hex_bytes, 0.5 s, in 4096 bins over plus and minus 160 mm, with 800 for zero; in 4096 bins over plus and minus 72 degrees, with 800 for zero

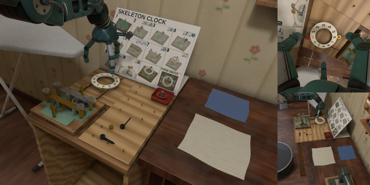R -99 395 747, 0 100 0, -55 0 -83, 131, tips 0 -74 152, 64 37 152, -64 37 152. Base. Camera 1263, 5 58 81, 100 -9 0

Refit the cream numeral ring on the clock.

7FE7FE9CC8008008001CF800800800800800800800800800800800800
